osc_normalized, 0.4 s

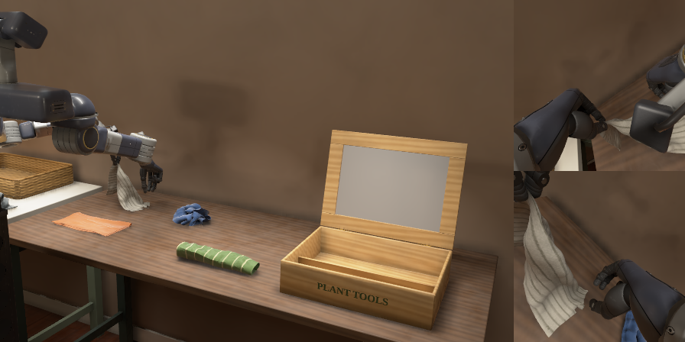R 679 26 896, -11 -2 -99, 98 14 -11, 26, tips 15 26 125, 23 67 125, 6 67 125, -10 40 66, -21 39 60. L 670 182 996, 9 0 -100, -100 -1 -9, 0, tips 15 -38 125, 17 -51 126, 7 -45 62, -10 -43 56, -22 -42 51. Base. Camera -999 -1355 1538, 86 45 -25, 47 -88 2

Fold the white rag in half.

[0.008, 0.055, -0.160, 0.000, 0.008, -0.001, 0.44, 0.000, 0.000, 0.000, 0.000, 0.000, 0.000, 0.000, 0.000, 0.000, 0.000, 0.000, 0.000, 0.000, 0.000, 0.000, 0.000, 0.000, 0.000, 0.000, 0.000, 0.000, 1.00, 0.000, 0.000, 0.000, 0.000, 0.000, 0.000, 0.000, 0.000, 0.000, 0.000, 0.000, 0.000, 0.000, 0.000, 0.000, 0.000, 0.000, 0.000]
